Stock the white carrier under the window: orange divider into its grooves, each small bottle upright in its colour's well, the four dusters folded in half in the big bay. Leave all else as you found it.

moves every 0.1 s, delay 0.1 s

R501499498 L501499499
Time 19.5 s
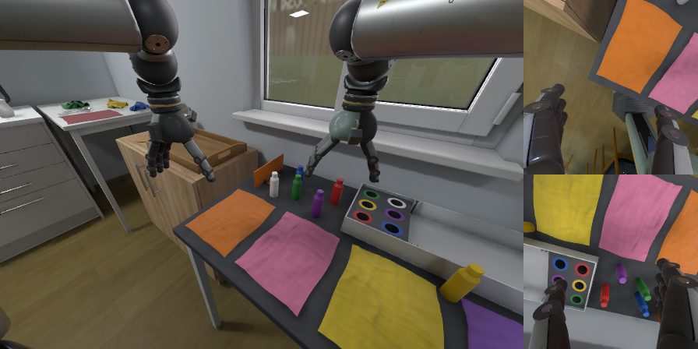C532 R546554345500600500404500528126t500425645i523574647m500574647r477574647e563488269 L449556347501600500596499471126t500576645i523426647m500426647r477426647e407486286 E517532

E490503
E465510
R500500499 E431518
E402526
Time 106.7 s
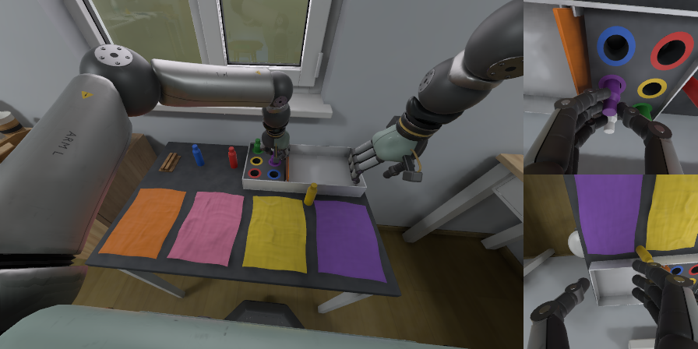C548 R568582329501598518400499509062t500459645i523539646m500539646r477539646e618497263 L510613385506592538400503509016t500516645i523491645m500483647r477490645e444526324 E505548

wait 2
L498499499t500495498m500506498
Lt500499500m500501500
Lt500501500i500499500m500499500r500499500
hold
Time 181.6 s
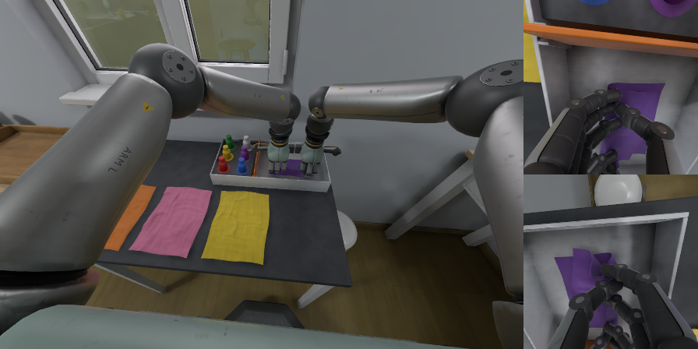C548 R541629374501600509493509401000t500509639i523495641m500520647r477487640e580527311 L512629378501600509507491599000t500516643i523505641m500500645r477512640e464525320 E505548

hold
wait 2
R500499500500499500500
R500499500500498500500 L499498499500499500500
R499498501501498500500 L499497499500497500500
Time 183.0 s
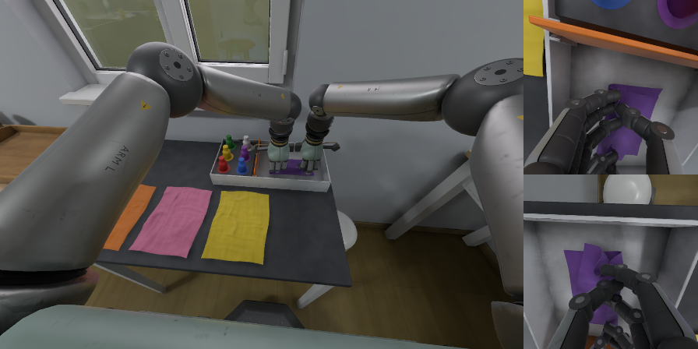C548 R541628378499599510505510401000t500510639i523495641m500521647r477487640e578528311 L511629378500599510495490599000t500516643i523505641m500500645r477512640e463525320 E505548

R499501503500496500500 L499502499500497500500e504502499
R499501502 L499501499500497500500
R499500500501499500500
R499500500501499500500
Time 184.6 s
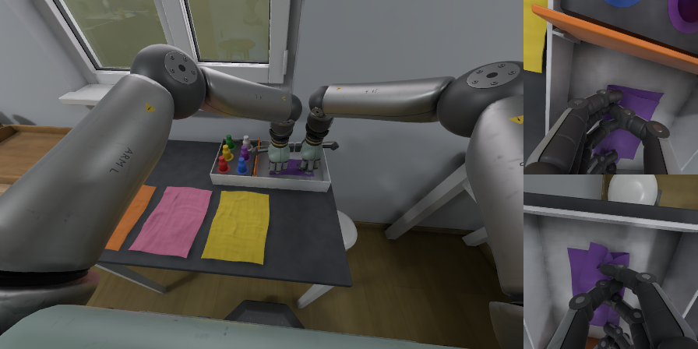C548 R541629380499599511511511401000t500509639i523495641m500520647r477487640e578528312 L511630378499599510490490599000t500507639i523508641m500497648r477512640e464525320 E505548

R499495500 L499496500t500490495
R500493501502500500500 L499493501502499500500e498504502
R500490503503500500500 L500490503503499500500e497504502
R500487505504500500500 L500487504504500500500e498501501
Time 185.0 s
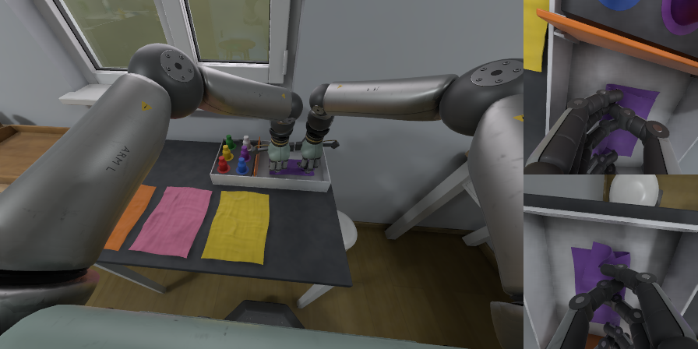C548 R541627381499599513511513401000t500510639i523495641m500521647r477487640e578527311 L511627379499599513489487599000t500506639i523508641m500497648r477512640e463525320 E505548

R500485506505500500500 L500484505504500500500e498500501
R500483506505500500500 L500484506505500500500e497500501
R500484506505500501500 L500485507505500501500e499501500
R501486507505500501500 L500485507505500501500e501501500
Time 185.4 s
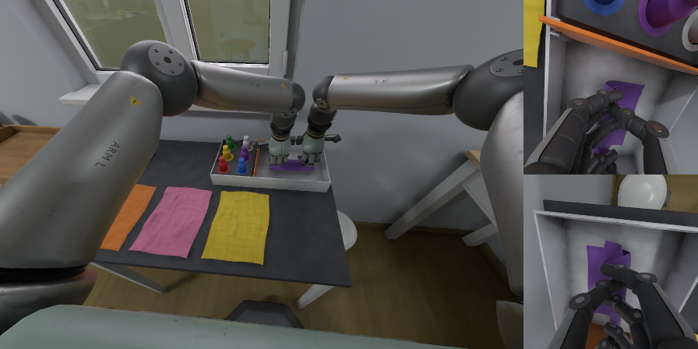C548 R541620384498598520510520403000t500509639i523495641m500520647r477487640e581523310 L511621382498598520490480597000t500506639i523508641m500497648r477512640e461524320 E505548

R501486508505500500500 L500485508505500500500
R500486509505500500500 L500486509505500500500
R500486509505500500500 L500487510505500501500
R501486510505500500500 L501487510505500501500
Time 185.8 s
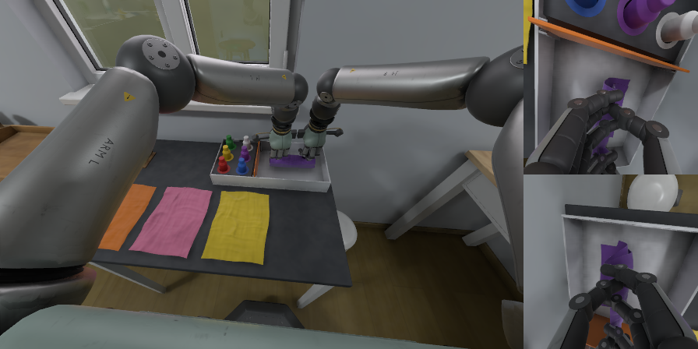C548 R542615388498596527510527404000t500509639i523495641m500520647r477487640e582521308 L512615387497596527490473596000t500506639i523508641m500497648r477512640e461523320 E505548

R501488509505500500500 L501488508505500500500
R500490507504500501500 L500490507504500500500
R499492505503500501500 L499492505503500500500
R499494504502500500500 L500494503503500500500
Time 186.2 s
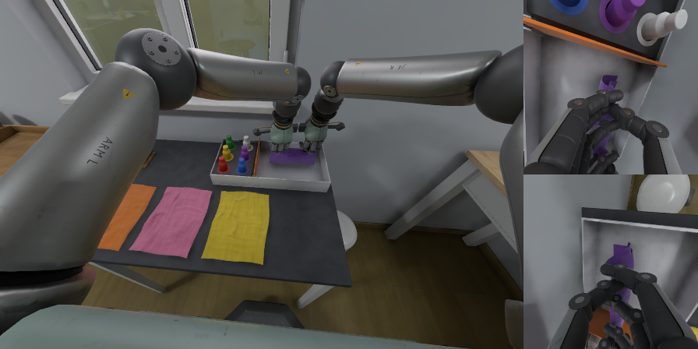C548 R542611392497594533510533406000t500509639i523495641m500520647r477487640e583520307 L512611391497594533490467594000t500506639i523508641m500497648r477512640e462521319 E505548

R500496502 L500496501
R500498500501500500500 L499497500
hold
L499499499
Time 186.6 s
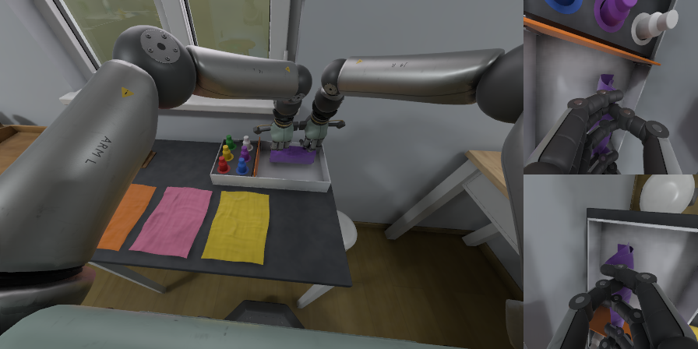C548 R542610393497594534510534407000t500509639i523495641m500520647r477487640e583519307 L512610391497594534490466593000t500506639i523508641m500497648r477512640e462520319 E505548

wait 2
R499498499 L499498499
R499496500 L499497500
R498494502501499500500 L498495501501499500500
R497492503502498500500 L497493502
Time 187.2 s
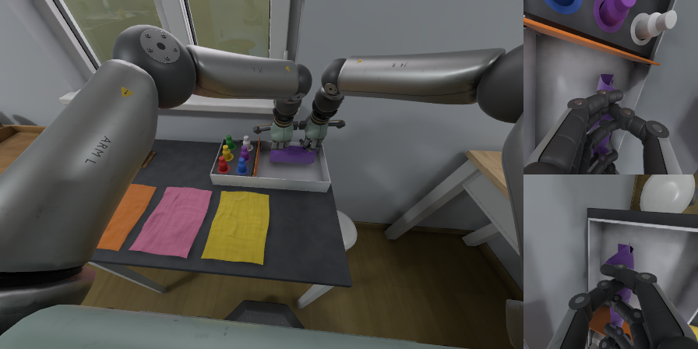C548 R542609394497594534510534407000t500509639i523495641m500520647r477487640e583519307 L512609392497594534490466593000t500506639i523508641m500497648r477512640e462520319 E505548

R498493504502498500500 L498493503502499500500
R498495505501498500500 L498495503502498500500
R498497506501498500500 L498498503502498500500
R498499507502498500500 L498499504501498500500
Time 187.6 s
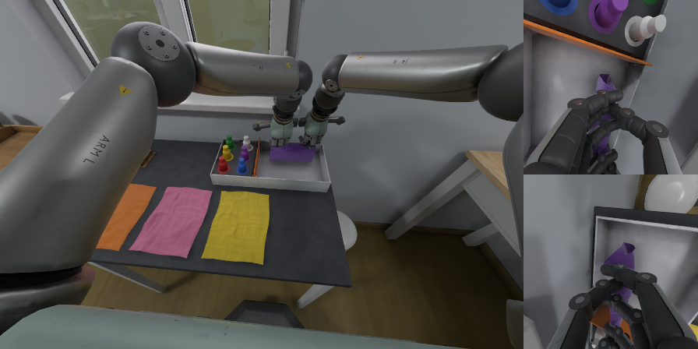C548 R541607396495593536513536408000t500509639i523495641m500520647r477487640e582519308 L512607394496593537487463592000t500506639i523508641m500497648r477512640e462520318 E505548

R498500506502498500500 L498499504501497500500
R498499506502498500500 L498499504502497500500
R498499504 L498500502
R499499502501499500500 L499500501501499500500e502509502
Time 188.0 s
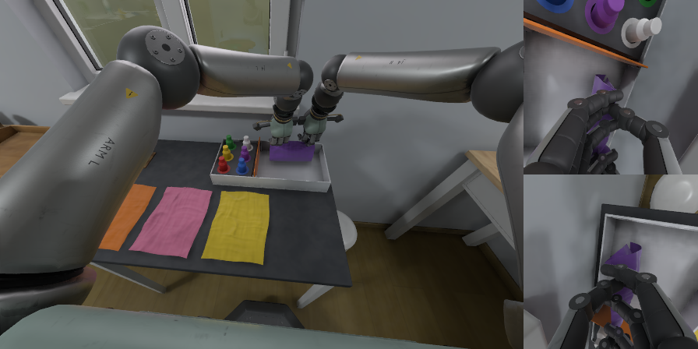C548 R541607399494592538515539409000t500509639i523495641m500520647r477487640e581520308 L511607396494592538484461591000t500506639i523508641m500497648r477512640e464521318 E505548

R499499501 L499499500e503510503
hold
hold
hold
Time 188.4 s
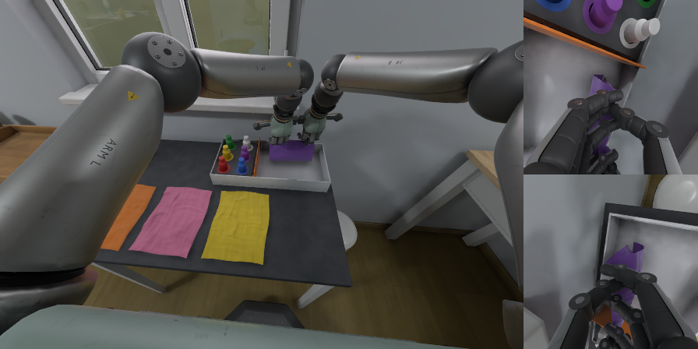C548 R541607400494592539516539409000t500508639i523495641m500520647r477487640e581520308 L511607396494592539484461591000t500506639i523508641m500497648r477512640e463522319 E505548

hold
hold
hold
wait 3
Le506498498
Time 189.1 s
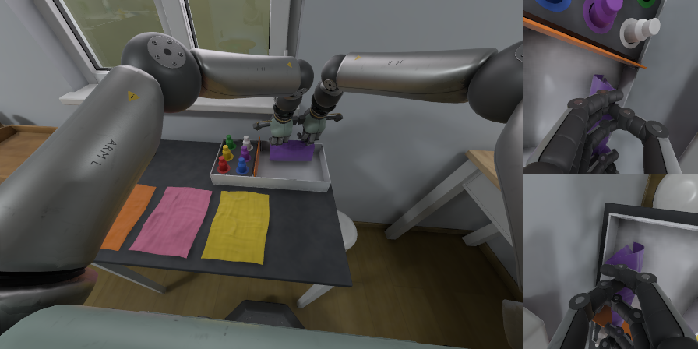C548 R541607400494592539516539409000t500510639i523495641m500520647r477487640e581520308 L511607396494592539484461591000t500506639i523508641m500497648r477512640e463522319 E505548

L499499499e507494496
R500499498 Le507495496
R500500497 L499499498500500500500
R499501495499500500500 L498502495499500500500
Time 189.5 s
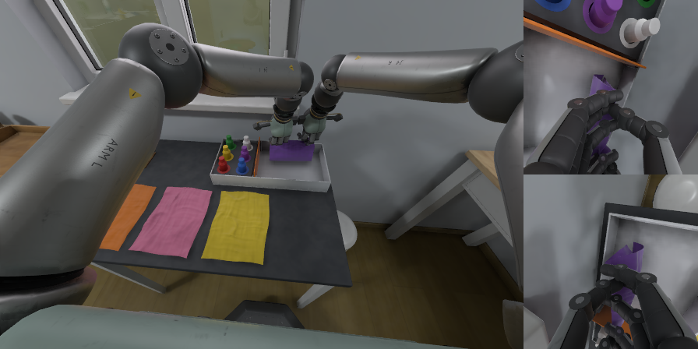C548 R541607400494592539516539409000t500508639i523495641m500520647r477487640e581520308 L511607396494592539484461591000t500506639i523508641m500497648r477512640e465519317 E505548

R498503493498500500500 L498503493499501500500
R498505490498501499500 L498504491498501500500
R499507487497501499500 L498506489497501499500
R499507486496501500500 L498508487496501499500
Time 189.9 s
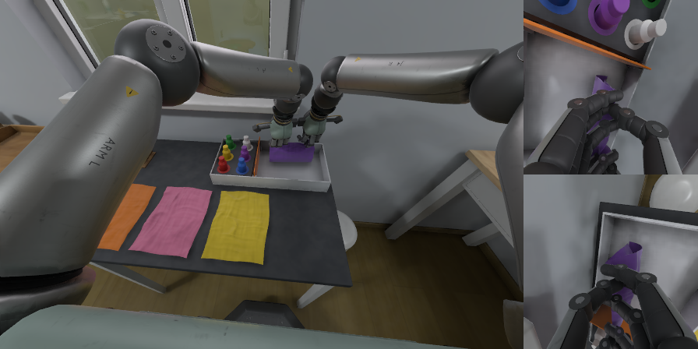C548 R540609397495593536516537408000t500509639i523495641m500520647r477487640e582520308 L511609393494593536485463592000t500506639i523508641m500497648r477512640e463519318 E505548

R499508487496501500500 L498508488496501499500
R499509487496501499500 L499509488496501500500
R499510487495501499500 L498510488495501500500
R498510487495501499500 L498510488495501499500
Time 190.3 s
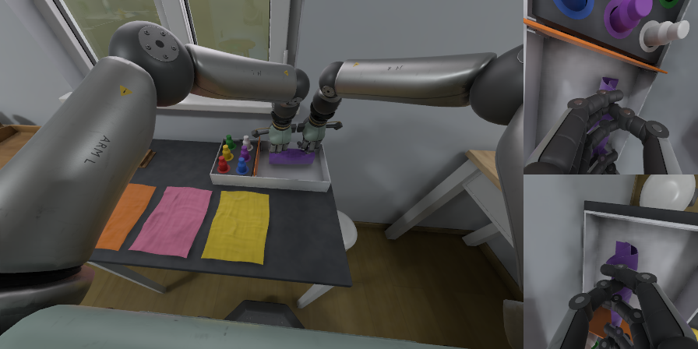C548 R540613391496595530514531406000t500509639i523495641m500520647r477487640e582521308 L511613388496595531486469594000t500506639i523508641m500497648r477512640e462520319 E505548

R498509488496501499500 L498510488495500499500
R498510488496501499500 L498510488495501499500
R499511488495501500500 L499510489496501500500
R499511488495501500500e494504503 L498511490496502500500i500501500
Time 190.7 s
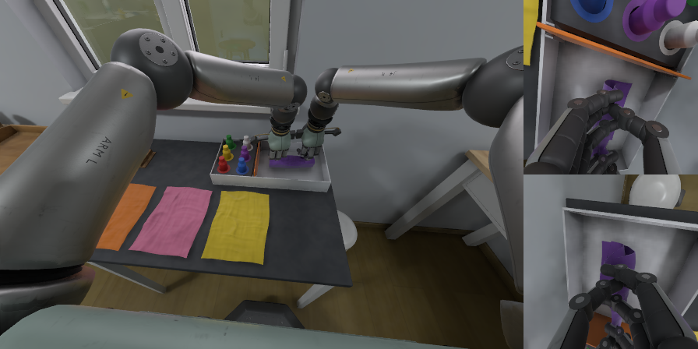C548 R540618386497597524513524404000t500509639i523495641m500520647r477487640e581523309 L510618383497597524487476596000t500506639i523508641m500497648r477512640e460522320 E505548

R499511488495501499500 L498512490495502499500
R498511489496502499500 L498512491495502499500
R498512490496502500500 L498512492496501499500
R499511492496501500500 L499511493496501500500
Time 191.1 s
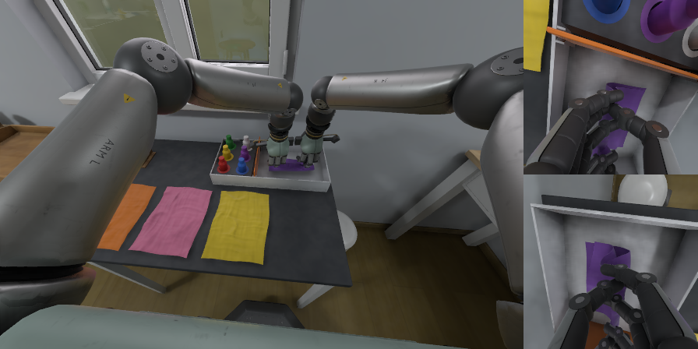C548 R540623382498599517511517402000t500509639i523495641m500521647r477487640e580525310 L510624380498599517489483598000t500506639i523508641m500497648r477512640e459525321 E505548

R500511493496501499500 L499510494496501500500e506505500
R500509495497501499500 L499509496497501500500e506503499
R499506496498501500500 L499507497498501500500e505503499
R499505497498501500500 L499505498499501500500
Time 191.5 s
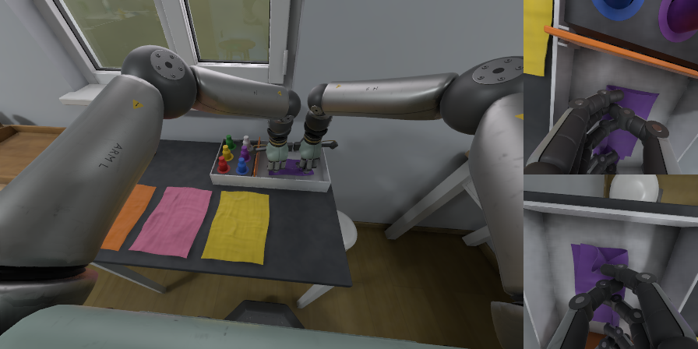C548 R540628379499599512510512401000t500509639i523495641m500520647r477487640e578527311 L509629378499599512490488599000t500506639i523508641m500497648r477512640e461526321 E505548

R499503498 L500502498
R499502498 L499502499499500500500
hold
R500499499
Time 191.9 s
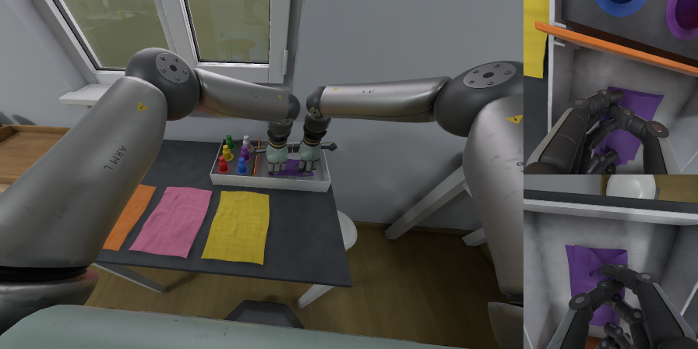C548 R539630379499599510509510401000t500509639i523495641m500521647r477487640e577528312 L510630378499599510491490599000t500506639i523508641m500497648r477512640e461527321 E505548

hold
hold
Rt500509493i500501500m500485495r500502501 Lt500492496i500499500m500515492r500499500
Rt500497500i500508503m500490497r500512504 Lt500499500i500490503m500504496r500489504
Rt500477506i500519505m500496499r500525506 Lt500510504i500478505m500491498r500475506
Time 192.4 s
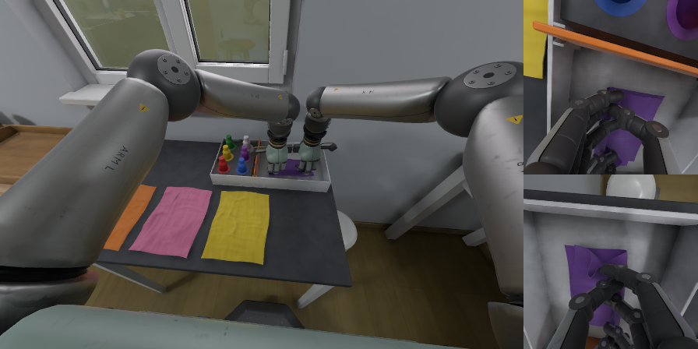C548 R540630379499599510509510401000t500509639i523497642m500520647r477490641e577528312 L509630378499599510491490599000t500506639i523507641m500496648r477511641e461527321 E505548

Rt500475505i500521505m500499500r500529506 Lt500515506m500488499r500470506
Rt500474505i500518503m500502500 Lt500515505i500480503m500489499
Rt500484501r500514501 Lm500489500
Li500492501m500493500r500494500
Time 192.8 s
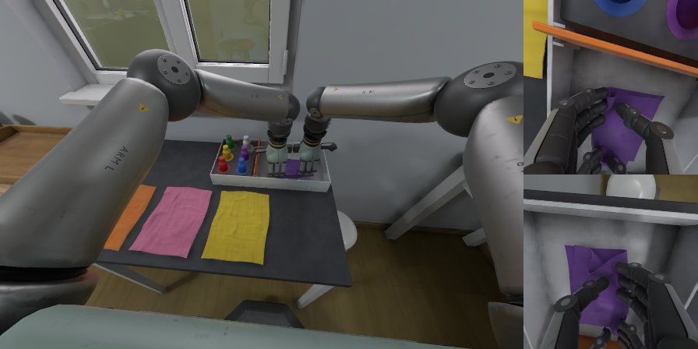C548 R540630379499599510509510401018t500483645i523518646m500519646r477517647e577528312 L509630378499599510491490599017t500519644i523484646m500484646r477483647e461527321 E505548

Rr500503500
Rt500498500
hold
hold
Rt500499500
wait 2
R499496499 L499496498
R499493499i500501500m500501500r500501500 L499493499i500499500m500499500r500499500e503494497
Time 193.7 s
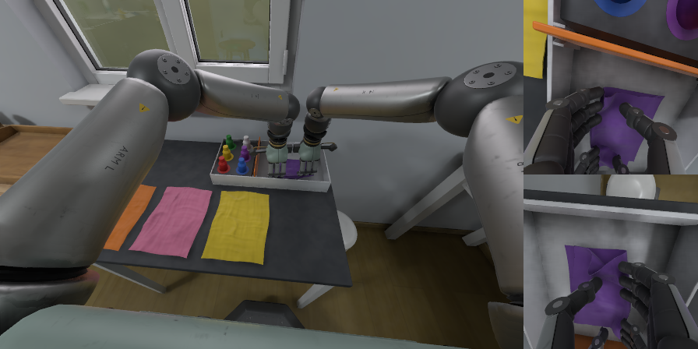C548 R540630379499599510509510401024t500478645i523520646m500520646r477520647e577528312 L509630378499599510491490599024t500522645i523480646m500480646r477480646e461527321 E505548

R499488498499501500500 L499488499500501500500e505489495
R500485498 L500485499e506487494
R500489499 L500489499e506490495
R500495499 L499495499e507494496
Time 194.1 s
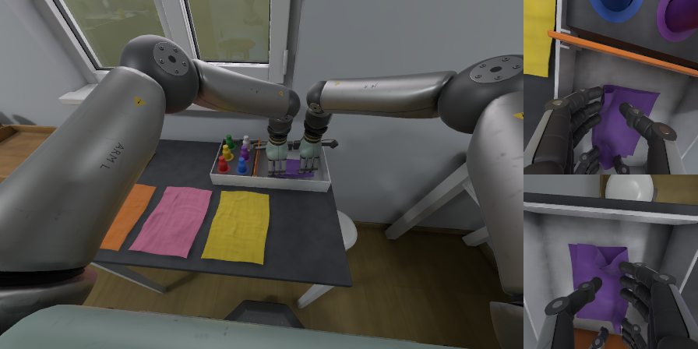C548 R539625379499600510508510401024t500478645i523521647m500521646r477521647e577525311 L509625378499599510492490599025t500522645i523480647m500479646r477479646e463521319 E505548

R500498499t500498500i500501500m500501500r500501500 L499498499499501500500t500502500i500499500m500499500r500499500e507496496
R499491498499501500500 L499492499
R499483496499502500500i500501500r500501500 L499483499499501499500i500498500m500499500r500498500
R499478494499502500500t500497500i500503500m500503500r500503500 L499478497498502499500t500503500i500497500m500497500r500497500
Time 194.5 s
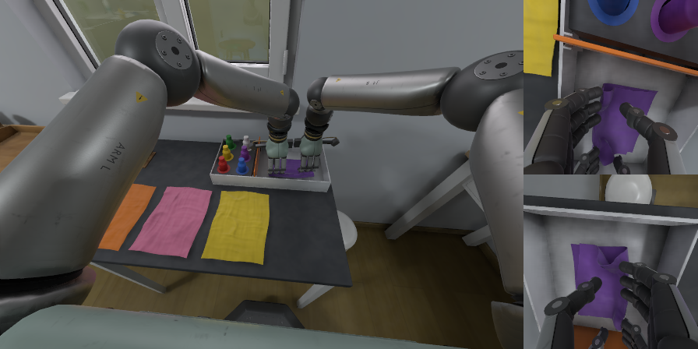C548 R539622378499600509507509401026t500477645i523521647m500521646r477521647e577523310 L509623377499600509493491599026t500523645i523479647m500479646r477479646e464517317 E505548

R499478492498503500500t500499500i500502500m500502500r500501500 L498477496498503500500t500502500i500498500m500498500r500498500e504487493
R498479492497503500500t500496500i500505500m500505500r500504500 L498478495498503500500t500505500i500496500m500495500r500496500e507484491
R499480492497503500500t500499500i500501500m500501500r500501500 L499480495497503500500t500502500i500499500m500499500r500499500e506486491
R499482493498503500500t500495500i500504500m500504500r500504500 L499483496498503500500t500504500i500496500m500496500r500496500e505491493
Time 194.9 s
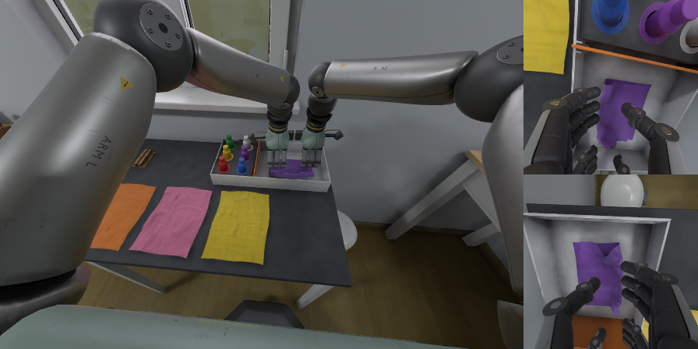C548 R539613376499600506503506400032t500475645i523524647m500524646r477524647e577519309 L509613376500600506497494600033t500526645i523476647m500475646r477476646e465510313 E505548

R499486494498502500500i500503500r500504500 L499486497499503500500t500503500e504494495
R499492496 L499492497i500497500
Rr500502500 L499497498
Rm500501500
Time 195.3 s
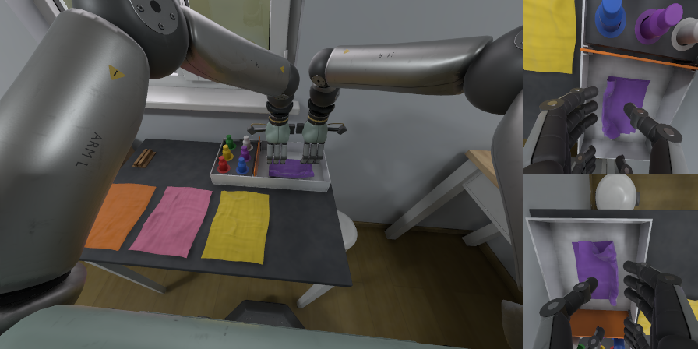C548 R539608374499600503501503400039t500471645i523527647m500527646r477528647e576517308 L509609375500600504500496600039t500529645i523473647m500473646r477473646e465507312 E505548

hold
hold
R500499499 L499500499
R500500500501501499500 L500500500
R501501502 L500501502
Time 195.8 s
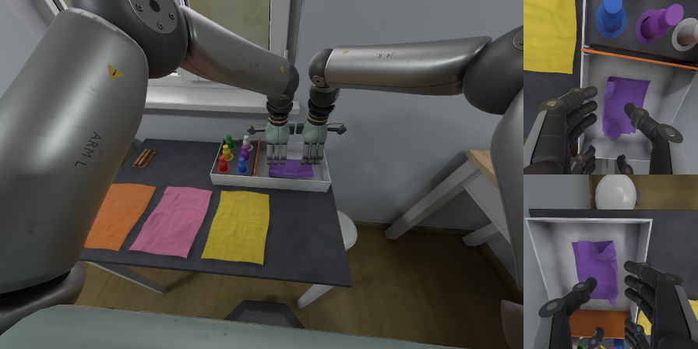C548 R539608374500600503500503400040t500470645i523528647m500528646r477528647e576517308 L509609375500600504500496600039t500529645i523472647m500472646r477472646e465507312 E505548

R501502503 L500502503
R501503504 L500502503
R501503504501501500500 L500502503501501500500
R501502503 L499502503
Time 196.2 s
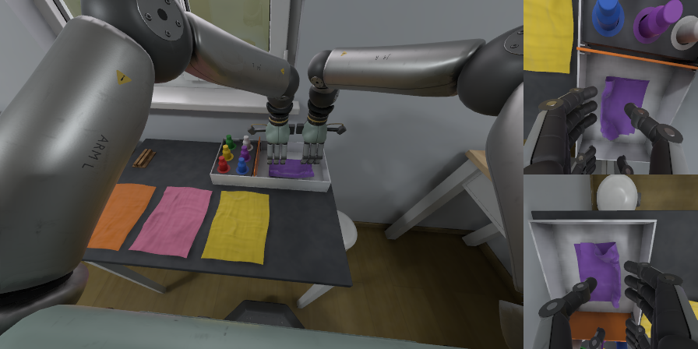C548 R540610376500600504500504400040t500470645i523528647m500528646r477528647e575518309 L509610377500600504500496600039t500529645i523472647m500472646r477472646e466509312 E505548

R501501503 L499502502
R501502503 L500502502
R500502503501501500500 L500502502501501500500
R500502503 L500502503
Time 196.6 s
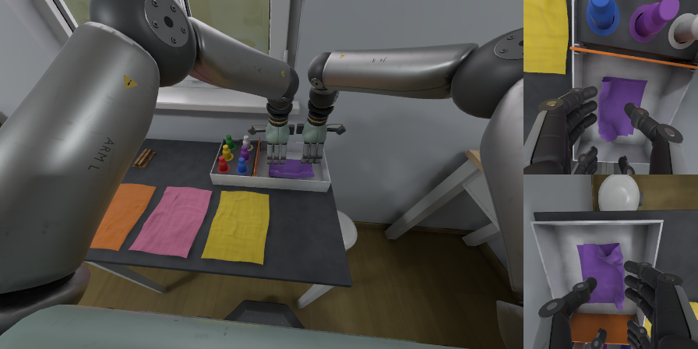C548 R540611378500600505499505400040t500470645i523528647m500528646r477528647e575519310 L509611378500600505501495600039t500529645i523472647m500472646r477472646e467510313 E505548

R501502503 L500501502
R501503504 L500502502
R501502504 L500502503
R501502503501501500500 L500502503501501500500
